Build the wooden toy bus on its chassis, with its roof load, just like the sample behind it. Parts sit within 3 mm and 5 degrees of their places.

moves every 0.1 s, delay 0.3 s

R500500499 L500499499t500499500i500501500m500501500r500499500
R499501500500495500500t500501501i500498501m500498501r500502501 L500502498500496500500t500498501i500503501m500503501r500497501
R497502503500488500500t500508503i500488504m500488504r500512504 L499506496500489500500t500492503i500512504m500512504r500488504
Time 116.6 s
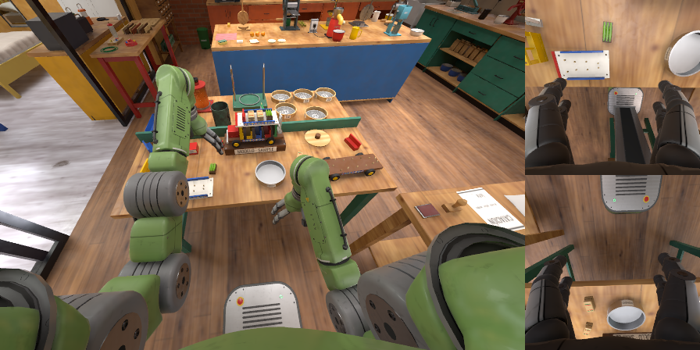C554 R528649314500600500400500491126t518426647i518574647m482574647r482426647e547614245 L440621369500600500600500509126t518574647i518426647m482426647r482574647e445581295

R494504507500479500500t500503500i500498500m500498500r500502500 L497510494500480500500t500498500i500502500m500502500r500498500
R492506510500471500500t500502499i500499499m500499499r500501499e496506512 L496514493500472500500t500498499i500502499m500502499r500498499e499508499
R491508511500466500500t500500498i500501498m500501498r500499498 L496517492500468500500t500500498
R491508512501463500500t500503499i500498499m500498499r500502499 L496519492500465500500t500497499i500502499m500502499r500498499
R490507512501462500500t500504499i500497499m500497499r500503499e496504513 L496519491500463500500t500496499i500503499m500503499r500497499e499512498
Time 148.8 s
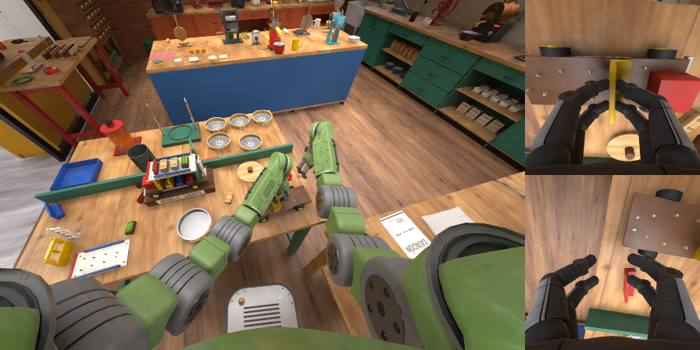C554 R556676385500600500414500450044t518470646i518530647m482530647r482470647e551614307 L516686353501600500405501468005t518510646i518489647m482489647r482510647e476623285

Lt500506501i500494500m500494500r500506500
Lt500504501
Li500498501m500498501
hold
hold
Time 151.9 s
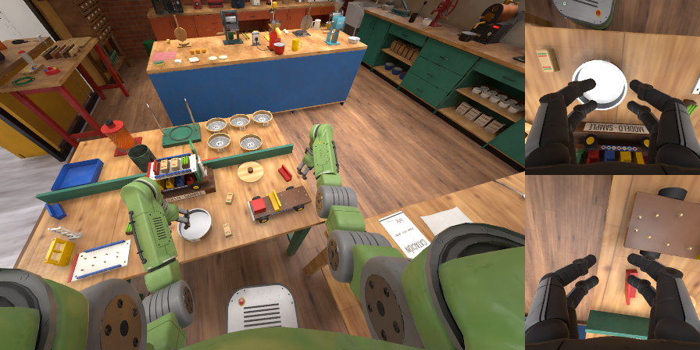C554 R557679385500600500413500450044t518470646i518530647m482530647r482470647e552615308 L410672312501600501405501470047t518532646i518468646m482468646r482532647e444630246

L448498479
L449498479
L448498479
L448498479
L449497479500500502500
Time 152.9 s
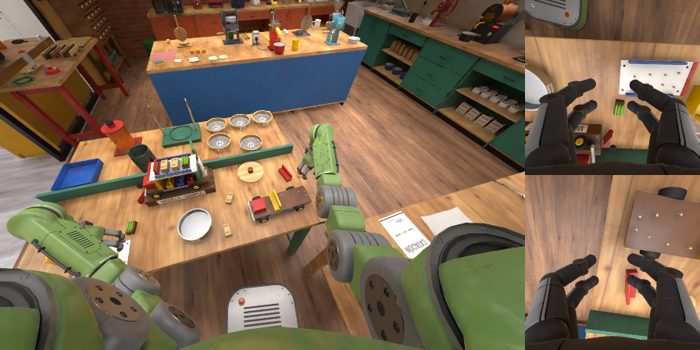C554 R558679385500600500413500450044t518470646i518530647m482530647r482470647e552615308 L355670291501600501404501471047t518532646i518468646m482468646r482532647e422624252

L449497479
L450497480
L453497481
L458497483
L467497486
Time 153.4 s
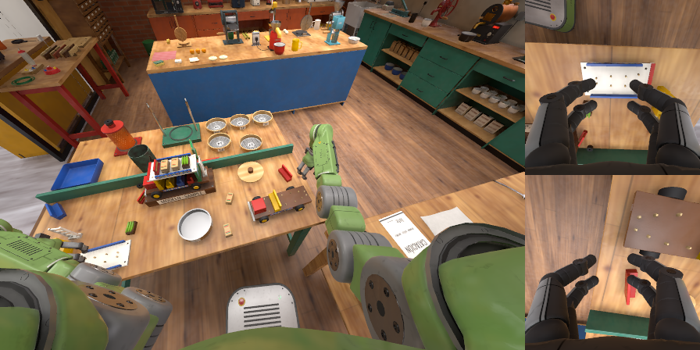C554 R558679385500600500413500450044t518470646i518530647m482530647r482470647e552615308 L328669281501600501404501472047t518532646i518468646m482468646r482532647e402617254

L478497490
L489498494
hold
hold
hold
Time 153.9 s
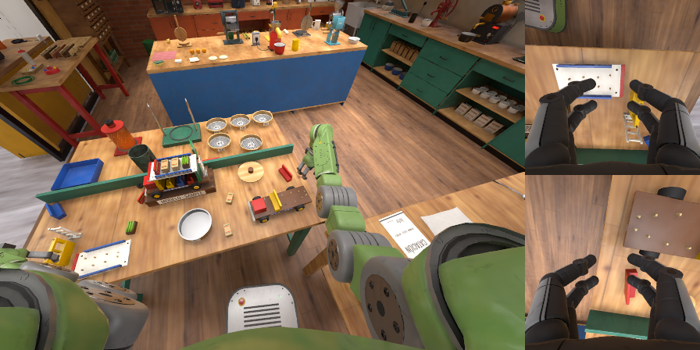C554 R558679385500600500413500450044t518470646i518530647m482530647r482470647e553615308 L310668274501600501404501472047t518532646i518468646m482468646r482532647e385606253

hold
hold
R501499499 L502499499
R503500499 L503500499
hold
L503499500
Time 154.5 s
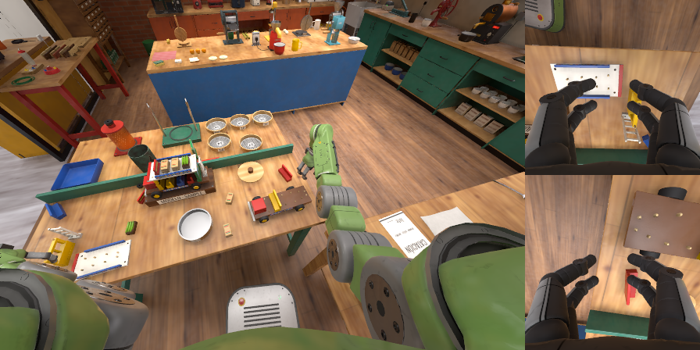C554 R558679385500600500413500450044t518470646i518530647m482530647r482470647e552615308 L309668274500600501404500472047t518532646i518468646m482468646r482532647e384606253

L502498500
hold
B501502500
B508509499
B518520498
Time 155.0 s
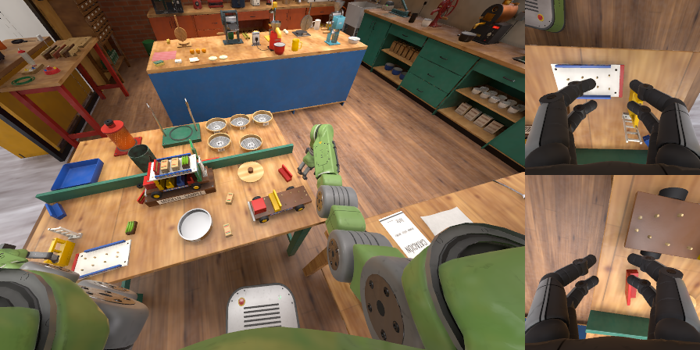C554 R558679385500600500413500450044t518470646i518530647m482530647r482470647e552615308 L310669274500600501404500472047t518532646i518468646m482468646r482532647e385607253

B528531498
B534537498
B536539497
B532536497
B525529498
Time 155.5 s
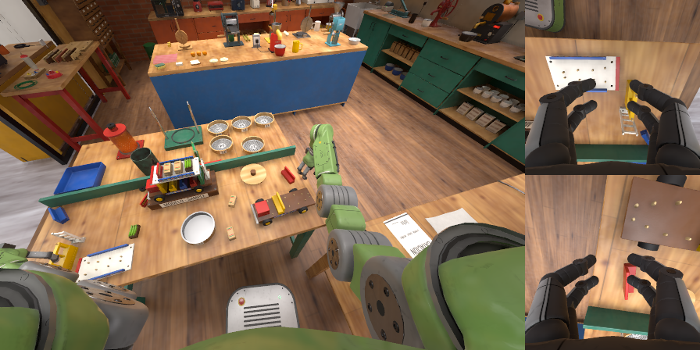C553 R557679387499600501413499450044t518470646i518530647m482530647r482470647e549615311 L308667275499600501404499472047t518532646i518468646m482468646r482532647e381607256

B515517499
hold
hold
hold
hold
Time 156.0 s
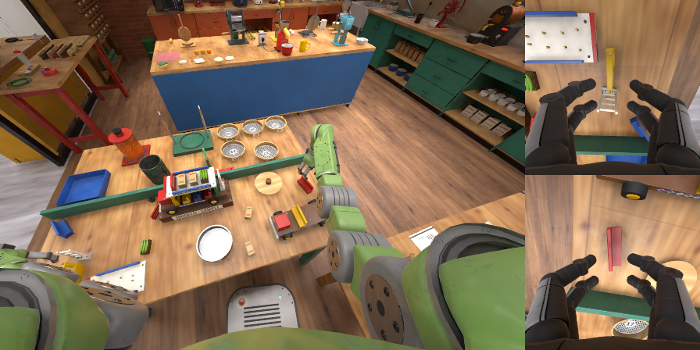C554 R561679384501600500413500450044t518470646i518530647m482530647r482470647e557615305 L312670272501600500404501472047t518532646i518468646m482468646r482532647e389607250

hold
hold
hold
hold
hold
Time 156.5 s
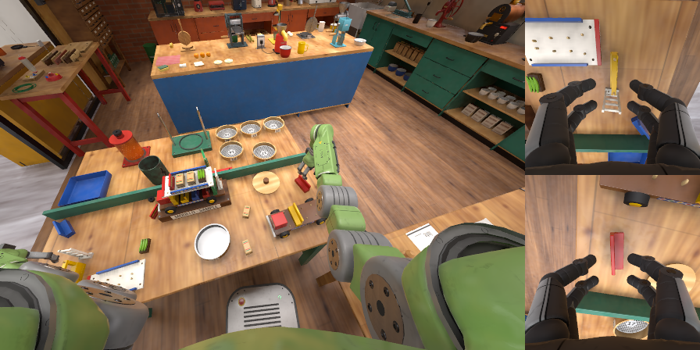C553 R557679386499600500413500450044t518470646i518530647m482530647r482470647e551615310 L309668274500600501404500472047t518532646i518468646m482468646r482532647e383607254

hold
R503510498i500499500m500499500r500501500 L504509496r500499500
R502523499t500506499i500491498m500491498r500509498 L503522495t500494499i500509498m500509498r500491498
R502531499500499500500t500502500i500497500m500498500r500503500 L503532495t500498500i500502500m500502500r500498500
R502532500t500504500i500495500m500496500r500505500 L503533495t500496500i500504500m500504500r500495500
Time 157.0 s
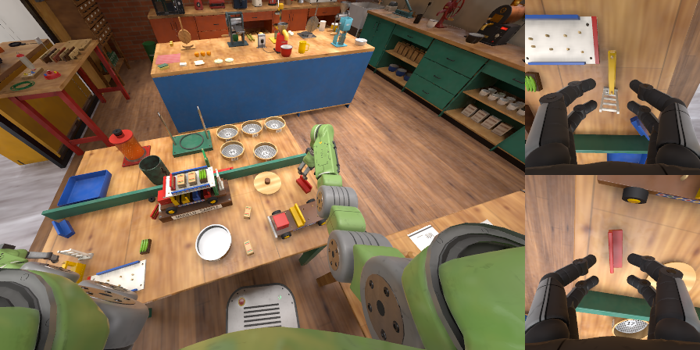C554 R559679385500600500413500450044t518470646i518530647m482530647r482470647e553615308 L310668274500600501404500472047t518532646i518468646m482468646r482532647e385607253

R502529499t500504501i500496501m500497501r500504501 L504529496t500496501i500503501m500503501r500496501
R502522498i500495500m500496500 L503520497
R502511497t500505500m500495500r500504500 L502510498t500496500i500504500m500504500r500496500
R502503498t500507498i500490497m500490497r500510497 Lr500496499
Rt500512496i500482494m500483494r500518494 Lt500490497i500513496m500513496r500486496
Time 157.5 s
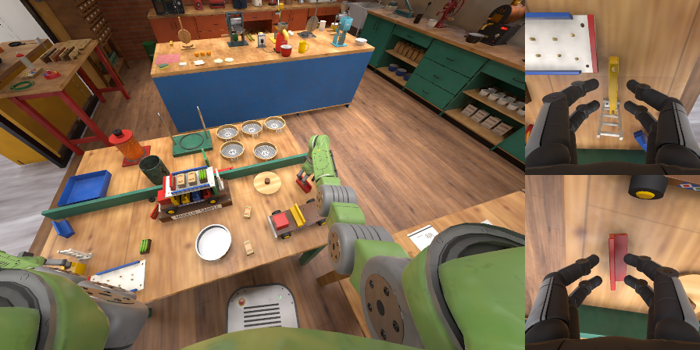C554 R560694385500600500414500450033t518475646i518523647m482525646r482476647e554616310 L312684271500600501404501472037t518526646i518473646m482473646r482526646e386612252

Rt500500501i500501501m500500501r500499501 Lt500499500i500501500m500501500r500498500
Rt500496502m500506503 Lt500494499i500509498m500509498r500491498
Ri500510503m500508503r500490503 Lt500503501i500496502m500496502r500506502
R501499499r500496501 Lt500503501
Rm500501500r500499500
